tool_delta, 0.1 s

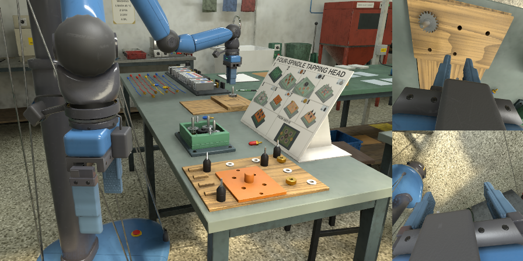R -136 259 421, 0 100 0, -4 0 -100, 94. L 166 296 1563, 0 100 -1, 30 -1 -95, 26. Base. Camera 415, 0 33 94, 100 0 0

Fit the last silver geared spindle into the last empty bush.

L528456501501500500500 B500500500
